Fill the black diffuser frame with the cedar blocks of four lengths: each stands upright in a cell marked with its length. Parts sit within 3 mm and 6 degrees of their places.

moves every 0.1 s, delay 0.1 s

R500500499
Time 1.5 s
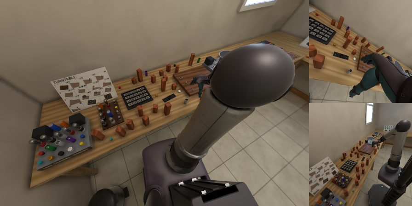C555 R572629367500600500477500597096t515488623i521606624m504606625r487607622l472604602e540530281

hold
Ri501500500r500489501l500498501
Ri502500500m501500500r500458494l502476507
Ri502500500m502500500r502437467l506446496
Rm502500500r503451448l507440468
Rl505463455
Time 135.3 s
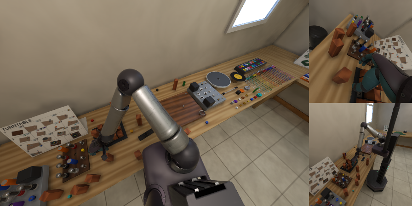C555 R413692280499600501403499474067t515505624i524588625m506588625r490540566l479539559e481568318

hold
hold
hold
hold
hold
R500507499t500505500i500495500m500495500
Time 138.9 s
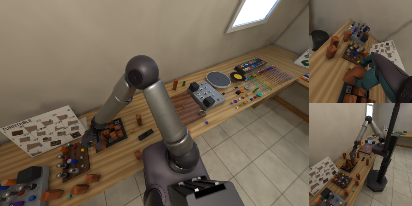C555 R410667291500600500406500466035t515520624i524570625m506570625r490542556l478541551e495550311

R481493570500494500500e496521525
R481501570500494501500e492529528
R482513567500495501500e488537531
R484524560500495501500
R489530543500496500500
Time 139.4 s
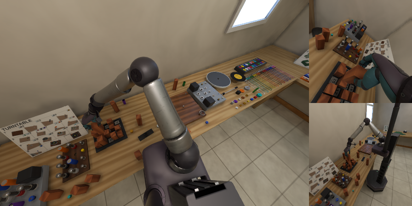C555 R402664319500600499409499458035t515520624i524570625m506570625r490543556l478542551e494558320

R493531526500497500500
R498523511
hold
hold
hold
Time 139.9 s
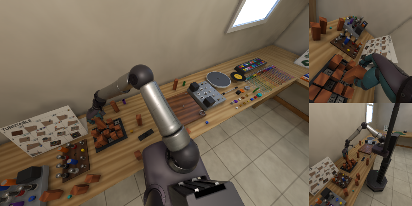C555 R399675330500600499411499454035t515520624i524570625m506570625r490543556l478542551e490570327

hold
hold
R500503499500499500500
R500509498
R500520498
R500530499500499500500
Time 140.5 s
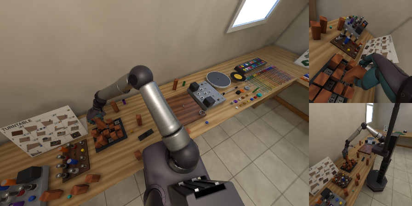C555 R398676330500600499411499454035t515520624i524570625m506570625r490543556l478542551e489571328

R501539499
R501543499
R501539499
R501530499
R501518499
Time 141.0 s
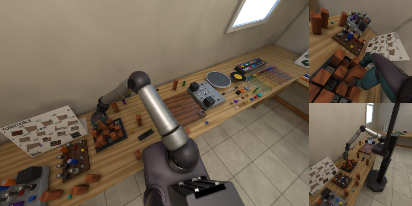C555 R398691330500600499412500453035t515520624i524570625m506570625r490543556l478542551e486582332

hold
hold
hold
hold
R502501499
R502504499
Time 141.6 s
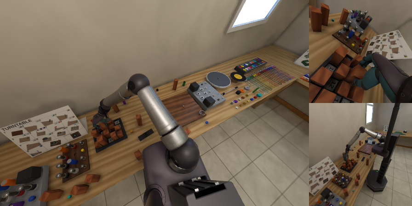C555 R398695330500600499412500453035t515520624i524570625m506570625r490543556l478542551e485585333

R502507499
R502510499499500500500
R502513499
R502514499
R502511499
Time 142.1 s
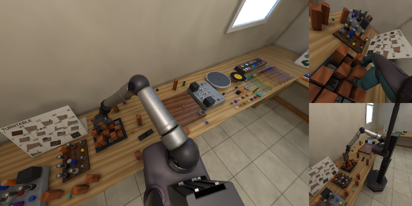C555 R398698330500600498412499453035t515520624i524570625m506570625r490543556l478542551e485588334

hold
hold
hold
R501499499t500515497i499492498m500493498
Rt500505499i500497499m500498499
Rt500499500i500501500m500501500
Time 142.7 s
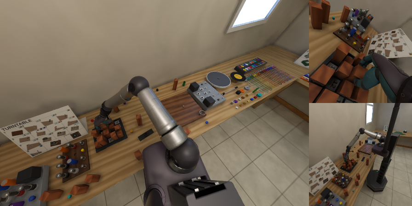C555 R398701330500600498412499453035t515520624i524570625m506570625r490543556l478542551e485590335

Rt500497500i500503500m500503500
Rt500495500i500505500m500505500
Rt500484500i500518500m500517500r500498504l500500503
Rt500488500i500515500m500515500l500499503
Rt500493500r500498507l501498506
Rr500499504l500499503
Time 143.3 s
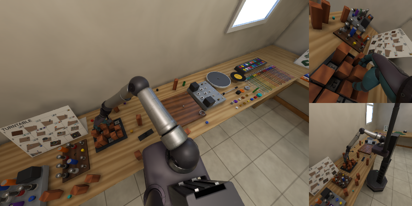C555 R398701330500600498412499453064t515506625i524586626m506585625r490542559l478541553e485590334

R501494500t500501500r500500504l500500503
R501484500r500500502l500500502
R501469500501500500500r500500502
R501452499r500500502
R502444499502500500500l501500501e507458484
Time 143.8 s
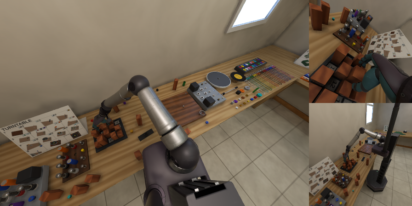C555 R398698330500600498412499453067t515506624i524588625m506588625r490541564l478540558e485587334

R502447499e507461483
R502459498r500499501
R501475499l500499501
hold
hold
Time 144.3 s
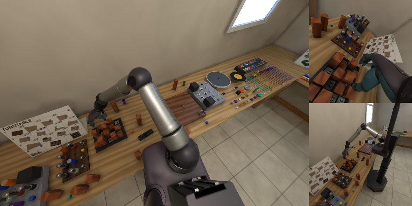C555 R398681330500600500412500453067t515506624i524588625m506588625r490540566l479540559e488573329

hold
hold
hold
B496503500
B490509500
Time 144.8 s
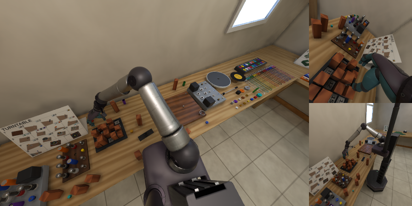C555 R398679330500600500412500453067t515506624i524588625m506588625r490540567l479539560e488573328

R501499497501500501500 B482517500
B474524500
B467530500
B462535500
B458539500
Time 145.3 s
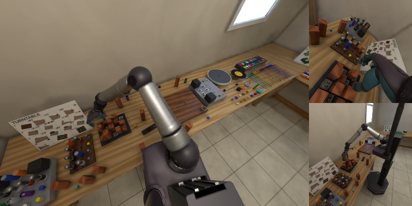C555 R398679329500600500412500453067t515506624i524588625m506588625r490540567l479539560e490572330

B454543499
B452545499
B451545500
B452544500
B453543500
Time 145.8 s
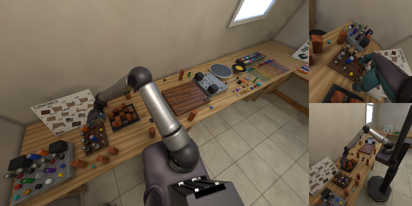C555 R399679330500600500412500453067t515506624i524588625m506588625r490540567l479539560e491572332

B456541500
R501499500 B460537500
B465532500
B471527500
B478521500
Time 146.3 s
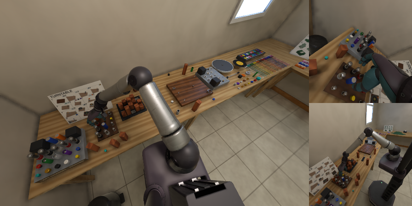C555 R399679330500600500412500453067t515506624i524588625m506588625r490540567l479539560e490573331

B485514500
B493506500
hold
hold
hold
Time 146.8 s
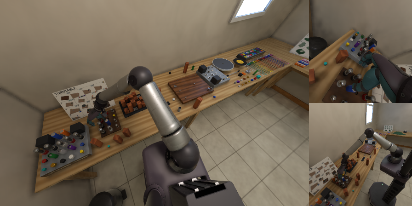C555 R399679330499600500412500453067t515506624i524588625m506588625r490540567l479539560e489572329

hold
hold
hold
hold
R498504491500505500500
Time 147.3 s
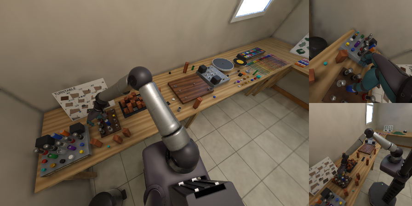C555 R398679330500600500412500453067t515506624i524588625m506588625r490540567l479539560e489573328

R494508482500511500500
R490513473500517500500
R488515469500521500500
R488516468500524500500
R488515469500525500500
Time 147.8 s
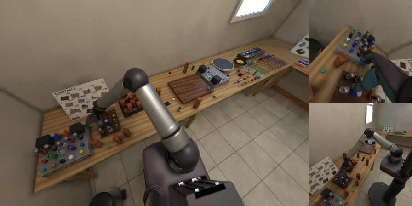C555 R395683322500600500405500470067t515506624i524588625m506588625r490540567l479539560e485571324

R489515469500525500500
R489515469500525500500
R489515469500525500500
R488515468501525500500
R488515469501523501500
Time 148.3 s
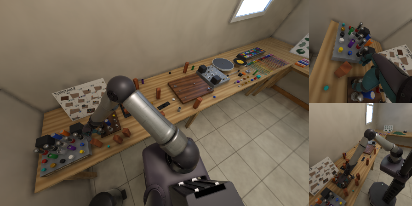C555 R390690310501600499400501505067t515506624i524588625m506588625r490540567l479539560e474569310

R489514471501519501500
R493509480501513501500
R497504489
hold
R501500498500501500500
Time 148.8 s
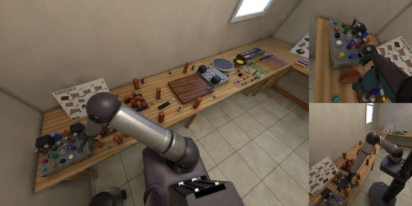C555 R386694302500600500403500525067t515506624i524588625m506588625r490540567l479539560e464570292

hold
hold
R502507499t500505500i500495500m500495500
R502514499
R502522500i500495500m500495500
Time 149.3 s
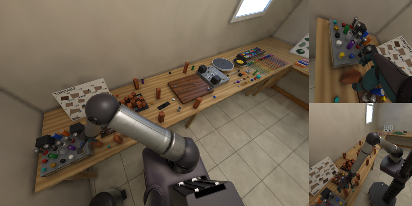C555 R386695301500600500403500526062t515508624i524585625m506585625r490540567l479539560e463570291

R501524500t500504500i500495500m500495500
R501521500500500500500t500504500i500495500m500495500
R501515499t500504500i500495500m500495500
R501509499t500504500i500495500m500495500
Rt500504500i500495500m500495500
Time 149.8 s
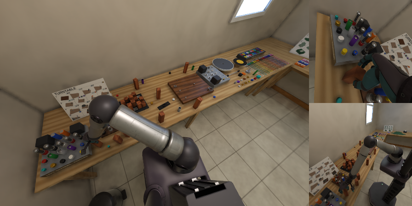C555 R386704301500600500403500526048t515514624i524578625m506578625r490540567l479539560e461577295

Rt500504500i500495500m500495500
Rt500504500i500495500m500495500
Rt500504500i500495500m500495500
Rt500500499i500495500m500495500
Rt500503500i500499500m500499500
Rt501512498i499497499m500497498r500501498l500501498
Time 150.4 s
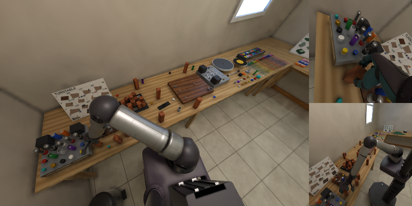C555 R386704301500600500403500526038t515518625i524570626m506570626r490540567l479539560e460578295

Rt501520496i499494498m500494497r500500497l501500497
Rt502520496i499491498m500492497r500500497l501501497
Rt501519496i499490498m500490497r500500497l501501497
Rr500500497
R502497499r500500497l500500498
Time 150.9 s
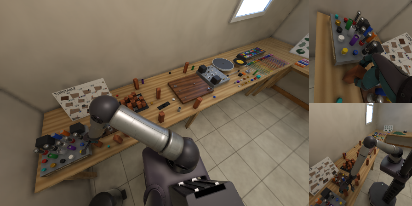C555 R386704301500600500403500526035t515520624i524570625m506570625r490540563l479540556e460578295

R502489500r500500497l500500498
R502477500500501500500
R503460502500504500500r500501497l500501498
R505445504500506500500
R508434509500508500500
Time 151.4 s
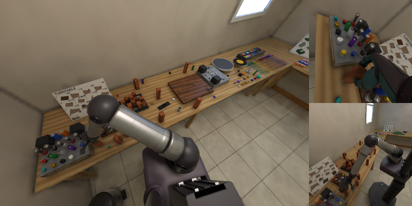C555 R387699302500600500404500527035t515520624i524570625m506570625r490540559l479540553e462573292

R513430516500510500500r499501498l500501498
R519433526500511500500
R525439534500511500500e525466464
R532450543500512500500r500502499
R537460550500512500500
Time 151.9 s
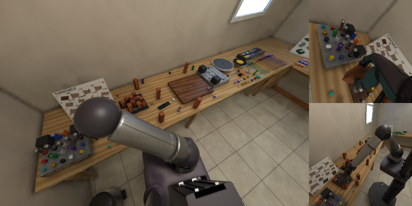C555 R392674309500600500408500539035t515520624i524570625m506570625r490542556l478542551e471556276

R541472555500513500500
R543482559500513500500
R544491560500513500500
R545496561501513500500
R545499561501513500500
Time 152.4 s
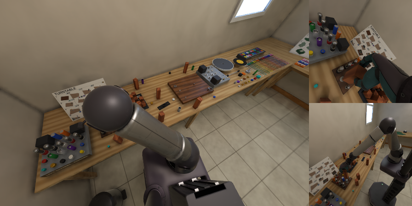C555 R405663328500600499415500553035t515520624i524570625m506570625r490543555l478542551e480548279

R545501561501513500500
R545501561500514500500
R546502560500514500500
R546502560500513500500
R546502561501513500500
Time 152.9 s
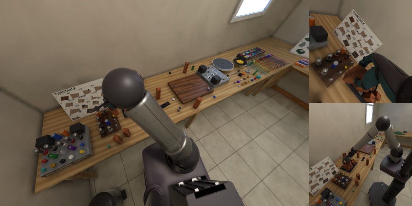C555 R424663355500600500428500569035t515520624i524570625m506570625r490543555l478542551e485547292

R545501561501512500500e509508529
R545501561501512500500e507510528
R545501561500512500500e506511528
R545502560500512501500e506513529
R545502560500511501500
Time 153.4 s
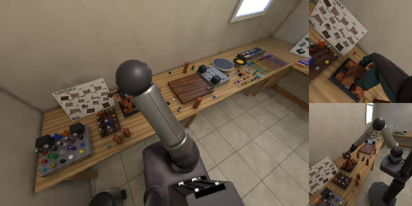C555 R439664377500600500439499579035t515520624i524570625m506570625r490543555l478542551e489550304

R544504558501510500500
R537506549501508500500
R528509536501506500500
R518507522
hold
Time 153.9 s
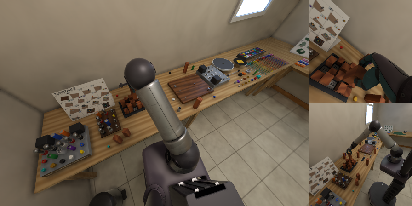C555 R456666401499600500451499587035t515520624i524570625m506570625r490543555l478542551e492556315

hold
hold
hold
R501506499499500501500
R501515499
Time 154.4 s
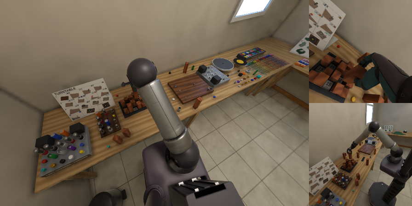C555 R458668404499600501453499588035t515520624i524570625m506570625r490543555l478542551e493557317

R501529499
R501542499
R501553499
R501556499
R501550499
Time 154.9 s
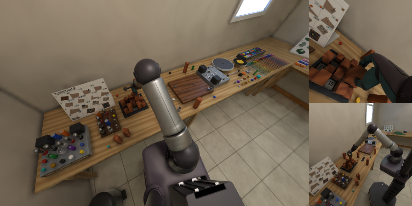C555 R458682404499600500453500588035t515520624i524570625m506570625r490543555l478542551e496563326

R501540499
R501525499500501501500
hold
hold
hold
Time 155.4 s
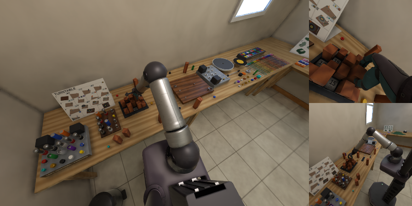C555 R458695404498600500453499588035t515520624i524570625m506570625r490543555l478542551e504573337

hold
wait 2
R502501499
R502504499501499500500t503519496
R502507499
R502510499
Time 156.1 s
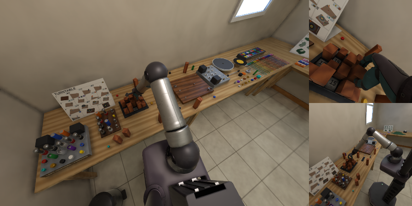C555 R458696404498600500453499588035t516520624i524570625m506570625r490543555l478542551e505574338

R501513499
R501514499
R501511499500500500500
Rt500519496m499492498
hold
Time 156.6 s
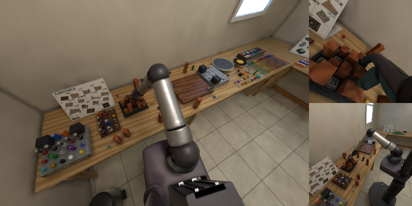C555 R458701404498600500452499588035t516520624i524570625m506570625r490543555l478542551e507578341

hold
R501499499t501514497i500492498m500493498
Rt500505499i500497499m500498499
R501498499t500499500i500501500m500501500
Rt500497500i500504500m500503500
Rt500495500i500505500m500505500
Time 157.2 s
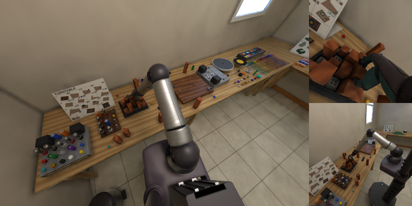C555 R458702404499600500453499588037t515519624i524571625m506571625r490543555l478542551e507578341

Rt500484500i500517500m500518500r500498504l500498504
Rt500488500i500514500m500515500l500499503
Rt500493500r500498507l501498505
Rr500500504
R501495499t500501500r500500502l500500502
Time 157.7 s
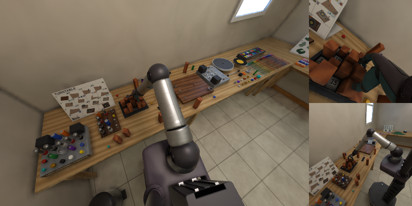C555 R458701404498600500453499588067t515505624i524587625m506588625r490541560l478540554e507578341

R501486499r500500502l500500502
R501472499500498500500r500500502
R501455499500495500500r500500502
R500449492500490500500r500500502l500500502
R498456477500486500500
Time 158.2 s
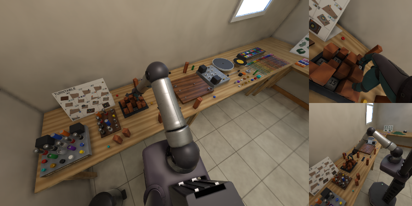C555 R458694404499600500451499587067t515506624i524588625m506588625r490541564l478539558e505572337

R495473459499483499500r500499501
R491490444499480499500
R489501435500478500500
R487506431500477500500e547503514
R487507429500476501500e542508515
